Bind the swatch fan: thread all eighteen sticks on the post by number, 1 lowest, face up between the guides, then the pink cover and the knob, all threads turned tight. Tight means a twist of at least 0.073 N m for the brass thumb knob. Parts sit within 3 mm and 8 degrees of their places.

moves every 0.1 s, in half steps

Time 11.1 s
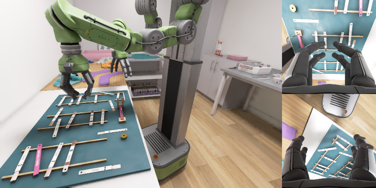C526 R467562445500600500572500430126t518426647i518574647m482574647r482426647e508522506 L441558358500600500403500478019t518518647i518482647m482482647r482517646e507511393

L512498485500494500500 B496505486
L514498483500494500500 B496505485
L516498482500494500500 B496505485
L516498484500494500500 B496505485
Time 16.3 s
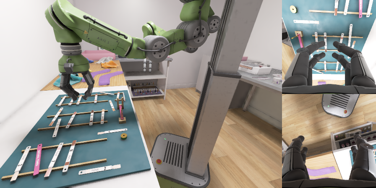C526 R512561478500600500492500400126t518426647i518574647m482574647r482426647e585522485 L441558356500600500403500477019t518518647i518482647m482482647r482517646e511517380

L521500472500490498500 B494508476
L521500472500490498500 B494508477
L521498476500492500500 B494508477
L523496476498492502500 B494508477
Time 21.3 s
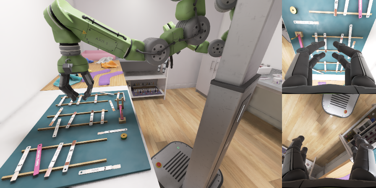C526 R544562476500600500445500417126t518426647i518574647m482574647r482426647e611522447 L441558356500600500403500478019t518518647i518482647m482482647r482517646e511519377

hold
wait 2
L492506497t500498500i500502500m500502500r500498500
L481514494500498500500t500497499i500504499m500504499r500496499
L463532488500496500500t500487495i500519492m500519492r500481492e469506491
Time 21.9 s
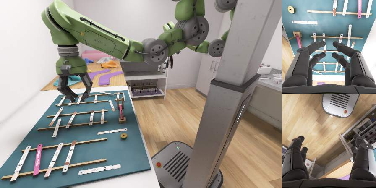C526 R544562476500600500445500417126t518426647i518574647m482574647r482426647e611522447 L439560355500600500403501477016t518516646i518484647m482484647r482516646e509520377

L445548484500492502500t500497500i500504500m500504500r500497500
L436556481500490502500t500491497i500514495m500514495r500487495
L432558481500488502500t500504503i500493504m500494504r500506504
L436560481500488502500
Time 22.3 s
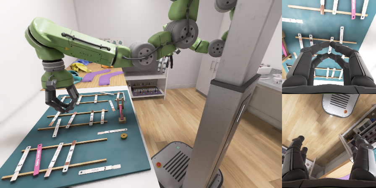C526 R544561476500600500445500417126t518426647i518574647m482574647r482426647e611522447 L426572351501600501405501470000t518509644i518495644m482493644r482507644e497523373

L441556484498490502500
L455546487498492504500m500497501
L473536493500494504500
L488524495r500501500
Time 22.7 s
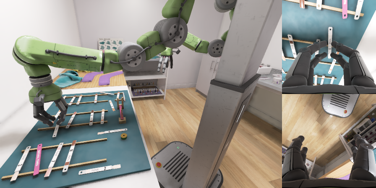C526 R543562476500600500445500417126t518426647i518574647m482574647r482426647e611522447 L415583349501600500407501464009t518513647i518487647m482487647r482512647e488523371

L498514498
L502508500
L502504500
hold
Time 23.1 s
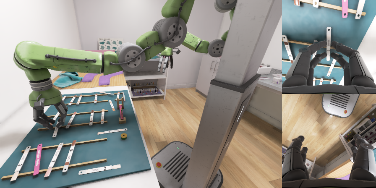C526 R544562476500600500445500417126t518426647i518574647m482574647r482426647e611522447 L415585348500600500407500464010t518513647i518487647m482487647r482513647e488524371

hold
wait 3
L504498498
L506496499
hold
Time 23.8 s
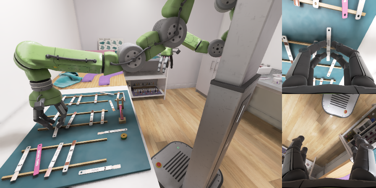C526 R544562476500600500445500417126t518426647i518574647m482574647r482426647e611522447 L415585348500600500407500464010t518513647i518487647m482487647r482513647e489524371

hold
hold
L504502500
L506506501
L506508501
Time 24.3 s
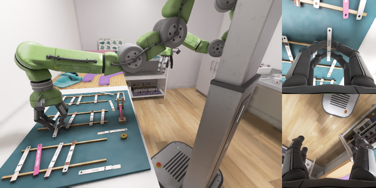C526 R544562476500600500445500417126t518426647i518574647m482574647r482426647e611522447 L415586348500600500407500464010t518513647i518487647m482487647r482513647e489525371

L504506500
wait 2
L502498500
hold
Lt500497500i500503500m500503500r500497500
Lt500494500i500505500m500506500r500495500
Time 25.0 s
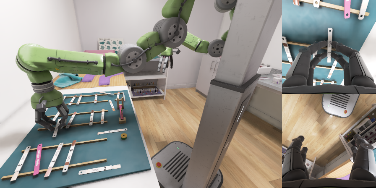C526 R544562476500600500445500417126t518426647i518574647m482574647r482426647e611522447 L416587348500600500407500464009t518513647i518487647m482488647r482513647e489525371

Li500505500r500495500
Lt500494500i500505500m500506500r500494500
Lt500498500m500502500r500497500
Lt500495498i500506497m500507497r500493497
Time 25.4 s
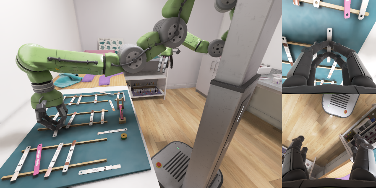C526 R544562476500600500445500417126t518426647i518574647m482574647r482426647e611522447 L416587348500600500407500464000t518506647i518492647m482493647r482507647e489525371

Lt500491496i500514494m500514494r500486494
Lt500486493i500519490m500520489r500480489
Lr500481490
Li500518491m500519490
L502496500r500482491
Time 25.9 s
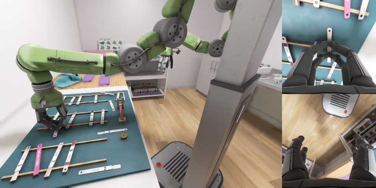C526 R544562476500600500445500417126t518426647i518574647m482574647r482426647e611522447 L416587348500600500407500464000t518505646i518494646m482495646r482505646e489525371

L506486501
L514474503
L539466514
L564464527500502500500t500494497i500509496m500510496r500491496
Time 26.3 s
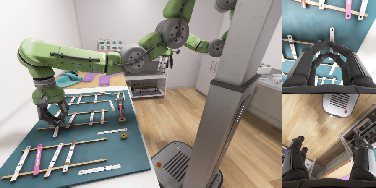C526 R543562476500600500445500417126t518426647i518574647m482574647r482426647e611522447 L419582350500600500407500464000t518505646i518494646m482495646r482505646e493526372

L581468535500506500500t500498498i500504498m500504498r500496498
L588474539500508500500
L592478540500508498500t500498499i500504499r500496498
L593480538500508498500m500504498r500496498
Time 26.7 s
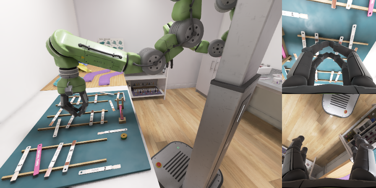C526 R544562476500600500445500417126t518426647i518574647m482574647r482426647e611522447 L437576358499600500405499469000t518506646i518493646m482494647r482506646e510529378

L591480538500508498500
L590478540500508498500i500504498
L590478540502506496500t500497498
L590480540502506496500
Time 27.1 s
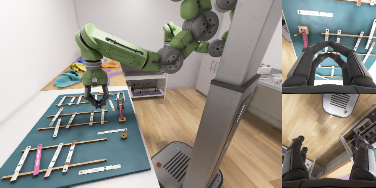C526 R544562476500600500445500417126t518426647i518574647m482574647r482426647e611522447 L456572367499600500403499474000t518506646i518494646m482494646r482507646e529529384

L589482537500508498500i500503498
L585484535500508498500
L567492529
L548502521m500504498r500497498
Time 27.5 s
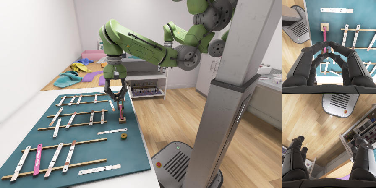C526 R544562476500600500445500417126t518426647i518574647m482574647r482426647e611522447 L473568374499600500402499478000t518506646i518493646m482494646r482507646e547526387

L525508511t500498499
L508510503
L500510500
L500508498
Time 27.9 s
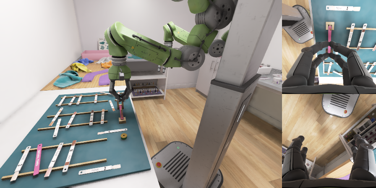C526 R544562476500600500445500417126t518426647i518574647m482574647r482426647e611522447 L476570376500600500402500479000t518506646i518493646m482494646r482507646e550527387

L502504498m500503498
L502502500
hold
hold
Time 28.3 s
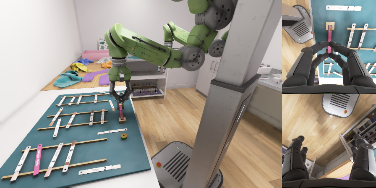C526 R544562476500600500445500417126t518426647i518574647m482574647r482426647e611522447 L476571376500600500402500479000t518506646i518493646m482494646r482507646e550527387

hold
hold
L500500500
L500502500
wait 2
L500498498
hold
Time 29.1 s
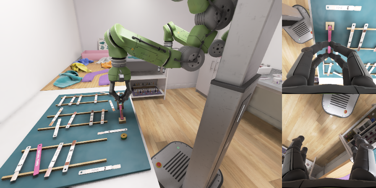C526 R544562476500600500445500417126t518426647i518574647m482574647r482426647e611522447 L476571375500600500402500479000t518506646i518493646m482494646r482507646e550527387

L492500497t500498499i500502499m500502499r500498499
L479500492t500503500i500498500m500498500r500502500
L456504479t500507501i500494501m500493501r500507501
L429510466500498500500t500508501i500493501m500491501r500508501
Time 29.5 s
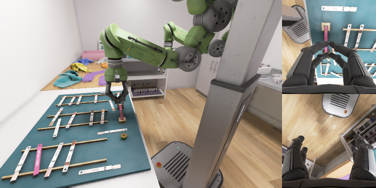C526 R544561476500600500445500417126t518426647i518574647m482574647r482426647e611522447 L471572373500600500402500478001t518509646i518492646m482492646r482509646e544528387

L412512461500494500500m500493501r500506501
L404514458500492502500t500502500m500497500
L402514458500490502500i500499500
L404514456498490502500t500499500r500499500
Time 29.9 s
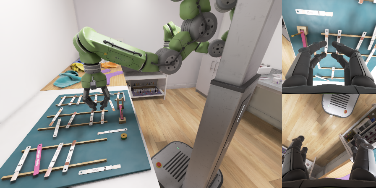C526 R544562476500600500445500417126t518426647i518574647m482574647r482426647e611522447 L451575364501600501404501473012t518514647i518486647m482486646r482514647e523529382

L404514456498490502500m500501500
L404514458500490502500i500501500
L404512458500492504500
L406514458500492504500t500499500m500501500r500499500
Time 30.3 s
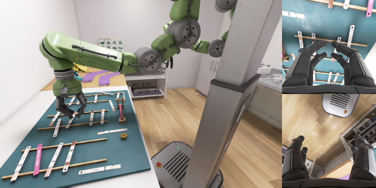C526 R544561476500600500445500417126t518426647i518574647m482574647r482426647e611522447 L429579355501600501406501467011t518513647i518487647m482487646r482514647e502528375

L419516463500492504500
L440518474
L465518484498498502500
L488514495
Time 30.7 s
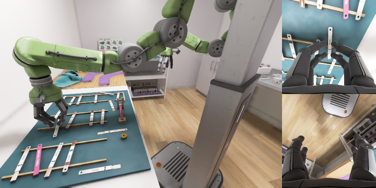C526 R543562476500600500445500417126t518426647i518574647m482574647r482426647e611522447 L415583348501600500407501463009t518513647i518487647m482487646r482513647e488524371

L500510500
L504506500
L502502500
hold
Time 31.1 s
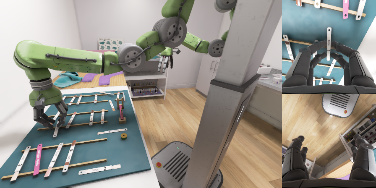C526 R544562476500600500445500417126t518426647i518574647m482574647r482426647e611522447 L415585348501600500407501463009t518513647i518487647m482487646r482513647e488524371

hold
hold
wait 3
L504498500
hold
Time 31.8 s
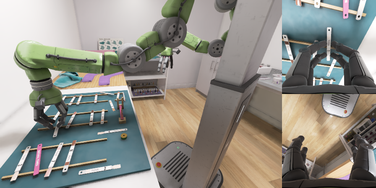C526 R544562476500600500445500417126t518426647i518574647m482574647r482426647e611522447 L415585348500600500407500463009t518513647i518487647m482487646r482513647e489525371

L504496500
hold
hold
L504506500
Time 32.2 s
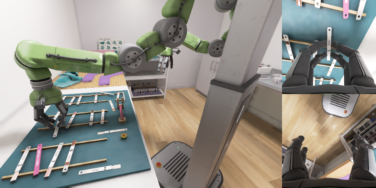C526 R544562476500600500445500417126t518426647i518574647m482574647r482426647e611522447 L415585348500600500407500463009t518513647i518487647m482487646r482513647e489525371

L504512500
L502512500
L502510500
hold
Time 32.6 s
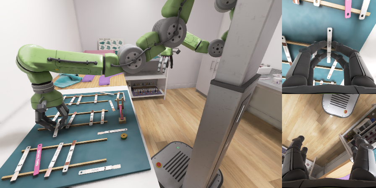C526 R543562476500600500445500417126t518426647i518574647m482574647r482426647e611522447 L415588349501600500407501463009t518513647i518487647m482487646r482513647e489525371

L502500500
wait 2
Lt500497500i500503500m500502500r500497500
Lt500495500i500505500m500505500r500495500
Lt500495500i500505500r500495500
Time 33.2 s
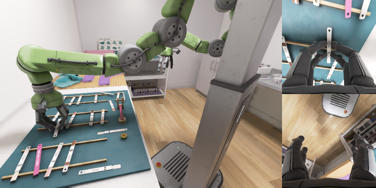C526 R544562476500600500445500417126t518426647i518574647m482574647r482426647e611522447 L415588349500600500407500463005t518510647i518489647m482489647r482511647e489525371

Lt500495500i500506500m500505500r500495500
Lt500497498i500505497m500504498r500495497
Lt500495497i500509496m500508496r500491496
Lt500496497i500508496
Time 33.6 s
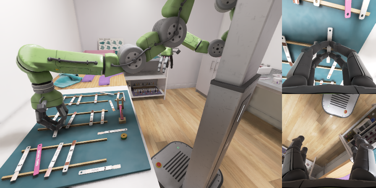C526 R544562476500600500445500417126t518426647i518574647m482574647r482426647e611522447 L415587349500600500407500463000t518507646i518493646m482492646r482507646e489525371

Lt500494497i500510496m500509496r500490496
Lt500493498i500511496m500511496r500489496
Lt500492497i500512495m500512495r500488495
Li500514494m500513494r500486494
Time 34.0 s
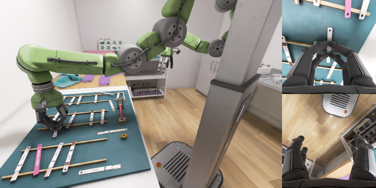C526 R544562476500600500445500417126t518426647i518574647m482574647r482426647e611522447 L415587349500600500407500463000t518505646i518493646m482492646r482507646e489525371

L504498500t500491496i500515493m500515493r500485493
L506488501t500490495i500516492m500516492r500484492
L512476503t500489495i500517492m500517492r500482492
L537466514i500518491m500517491r500482491
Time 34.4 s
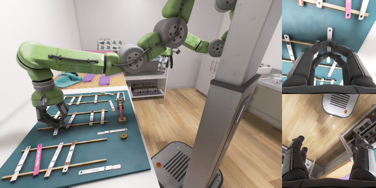C526 R543562476500600500445500417126t518426647i518574647m482574647r482426647e611522447 L417584349500600500407500463000t518505646i518493646m482493646r482507647e490525371

L566464527500502500500
L583468535500506500500t500489494
L589474537500506500500
L591478538502506498500
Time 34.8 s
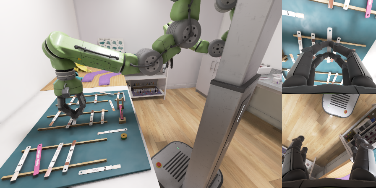C526 R544562476500600500445500417126t518426647i518574647m482574647r482426647e611522447 L435578357499600500406499466000t518505646i518493646m482493646r482507647e505529377

L590480540502506498500
L590480540500508498500
L590478540500508498500
L591478538500506498500
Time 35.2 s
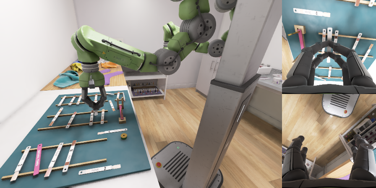C526 R544562476500600500445500417126t518426647i518574647m482574647r482426647e611522447 L453573365499600500404499471000t518505646i518493646m482493646r482507647e524530382

L591478538500506498500
L589480537500506498500
L583484535500506498500
L567494529
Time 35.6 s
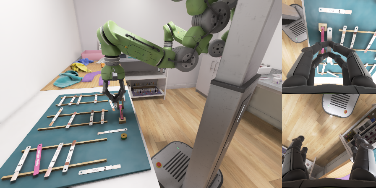C526 R544562476500600500445500417126t518426647i518574647m482574647r482426647e611522447 L472569373499600499403499475000t518505646i518493646m482493646r482507647e543528386

L548504521
L525510511
L508510503
L500508500502500498500
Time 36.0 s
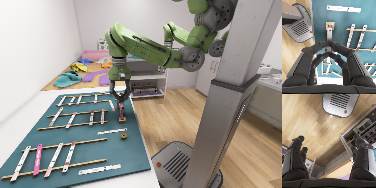C526 R544561476500600500445500417126t518426647i518574647m482574647r482426647e611522447 L476571376500600500403500475000t518505646i518493646m482493646r482507647e550528387

L500506500
L502504498
L502502498
hold
L500500500
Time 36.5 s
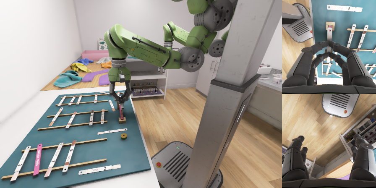C526 R544562476500600500445500417126t518426647i518574647m482574647r482426647e611522447 L476572375500600500403500475000t518505646i518493646m482493646r482507647e550528387

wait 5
L500500500
hold
hold
L500502498500504500500
L500502500500506500500
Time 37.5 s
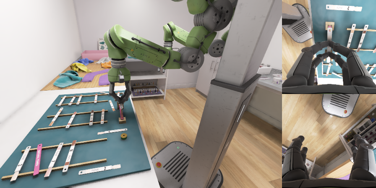C526 R544562476500600500445500417126t518426647i518574647m482574647r482426647e611522447 L476572375500600500403500477000t518505646i518493646m482493646r482507647e549528387

L500502500
L500504500
L502506500
L502510500
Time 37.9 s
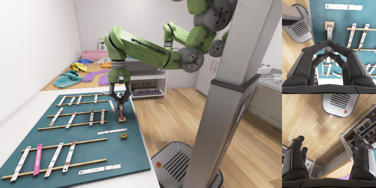C526 R544562476500600500445500417126t518426647i518574647m482574647r482426647e611522447 L476573376500600500403500478000t518505646i518493646m482493646r482507647e549529387

L502518498
L500526498
L500534500
L500538500
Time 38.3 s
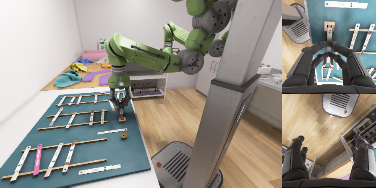C526 R544561476500600500445500417126t518426647i518574647m482574647r482426647e611522447 L476580375500600500403500478000t518505646i518493646m482493646r482507647e550531387

L502536500
L502530500
L502520500
L502508498
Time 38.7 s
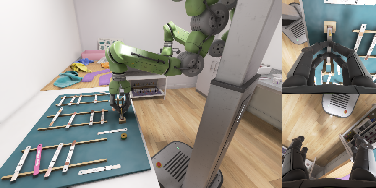C526 R544562476500600500445500417126t518426647i518574647m482574647r482426647e611522447 L476585375500600500403500478000t518505646i518493646m482493646r482507647e551533387

L502502500
hold
hold
hold
